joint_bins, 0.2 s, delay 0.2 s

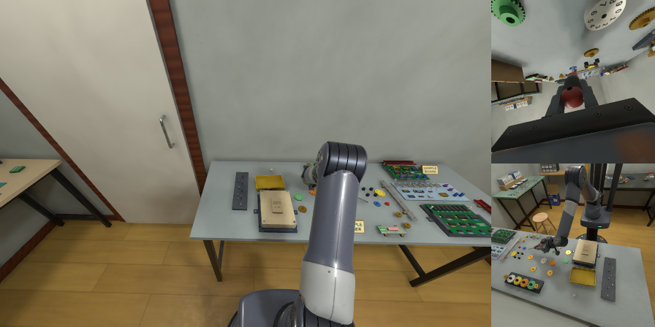R joints 14 57 76 -76 61 -54, 558 -324 889, -1 -88 -48, 100 -1 0, 31. Torso joints 469. Base. Camera 27 154 1505, 77 1 -64, 2 -100 0

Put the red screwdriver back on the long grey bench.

127 131 129 126 128 133 60 128 128 128 128
